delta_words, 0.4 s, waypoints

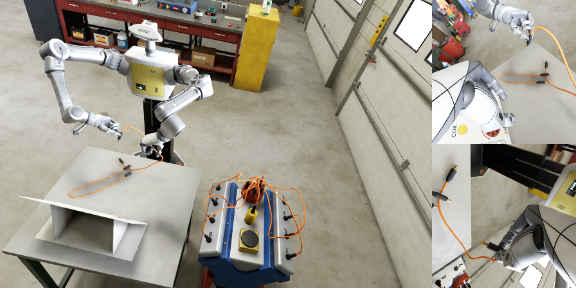R -385 925 1033, 90 36 -25, 8 42 90, 0, tips 17 39 134, 17 59 135, 7 48 68, -11 47 60. L -175 856 843, 4 100 3, 99 -4 -13, 15, tips 15 -28 135, 16 -73 135, 7 -47 80, -11 -43 71. Base. Camera 1200, 10 66 74, 99 -14 0

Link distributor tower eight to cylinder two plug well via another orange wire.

R right 10 up 25 near 5 tipnear 14 ccw 12 tipright 1t505533484i506468482m500500500r500499500 L right 0 tipaway 0 open 1t500501500i500500500m500500500r500500500 B500500500
